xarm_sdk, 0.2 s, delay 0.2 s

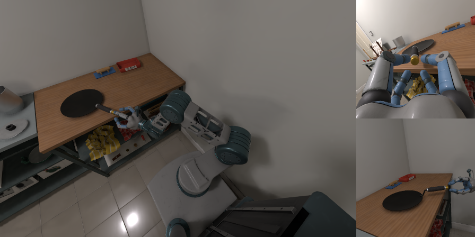R 591 164 51, 85 52 0, 19 -31 -93, 42, tips 0 -30 157, 30 0 158, 0 31 158, -31 0 158. Base. Camera 2 123 660, 49 -32 -81, -55 -83 0
arm.set_servo_cartesian([591.4, 163.9, 50.8, -89.9, -21.4, -58.5])
arm.set_gripper_position(221)
arm.move_thumb(0.0, -30.2, 157.5)
arm.move_index(30.4, 0.0, 157.6)
arm.move_middle(0.0, 30.5, 157.6)
arm.move_ring(-30.7, 0.0, 157.6)
base.move(0.0, 0.0, 0.0)

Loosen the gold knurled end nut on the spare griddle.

arm.set_servo_cartesian([590.3, 165.9, 52.8, -89.7, -16.9, -58.0])
arm.move_thumb(0.0, -30.3, 157.5)
arm.move_index(30.7, 0.0, 157.2)
arm.move_middle(0.0, 30.7, 157.9)
arm.move_ring(-30.4, 0.0, 158.0)
base.move(-0.1, 0.0, 0.0)
